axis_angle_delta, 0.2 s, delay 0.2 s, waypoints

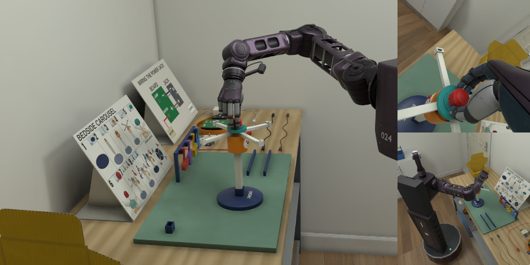R 322 -395 265, 0 0 -100, 67 74 0, 30, tips 13 18 105, 20 60 105, 5 60 106, -8 33 55, -18 32 50. Base. Camera 1028 799 730, -41 -85 -34, -88 46 -7

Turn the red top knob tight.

position: 0.0 0.0 0.0; rotation: 0.01 0.00 1.00 11.5; gripper: 1.0; thumb: 0.0 0.0 0.0; index: 0.0 -0.9 0.0; middle: 0.0 -0.4 0.0; ring: 0.0 0.0 0.0; little: 0.0 0.0 -0.1
base: 0.0 0.0 0.0
